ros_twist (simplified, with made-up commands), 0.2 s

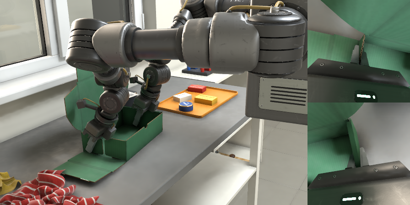R 600 -149 24, 43 0 -90, 0 -100 0, 9. L 635 95 24, 51 1 -86, 1 -100 -1, 3. Base. Camera -42 932 547, 44 -83 -34, -89 -45 -4

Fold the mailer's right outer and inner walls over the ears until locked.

right_twist: {linear: {x: 0.007, y: -0.005, z: -0.001}, angular: {x: 0.00, y: -0.01, z: 0.02}}
right_gripper: {position: 0.000}
left_twist: {linear: {x: 0.000, y: -0.003, z: 0.001}, angular: {x: -0.01, y: -0.01, z: -0.01}}
left_gripper: {position: 0.000}
cmd_vel: {linear: {x: 0.000, y: 0.000}, angular: {z: 0.00}}
